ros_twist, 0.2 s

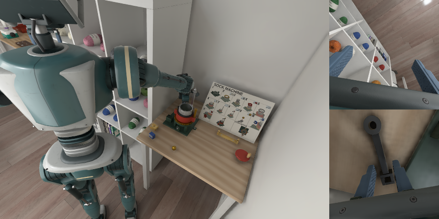R 410 -594 26, 0 1 -100, -98 21 0, 32. L 510 204 456, 0 0 -100, 0 100 0, 110. Base. Camera -481 -224 801, 73 -19 -65, -20 -98 6

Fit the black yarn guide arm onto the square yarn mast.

right_twist: {linear: {x: 0.000, y: 0.001, z: -0.050}, angular: {x: 0.00, y: 0.00, z: 0.00}}
right_gripper: {position: 0.032}
left_twist: {linear: {x: 0.000, y: 0.000, z: 0.000}, angular: {x: 0.00, y: 0.00, z: 0.00}}
left_gripper: {position: 0.110}
cmd_vel: {linear: {x: 0.000, y: 0.000}, angular: {z: 0.00}}
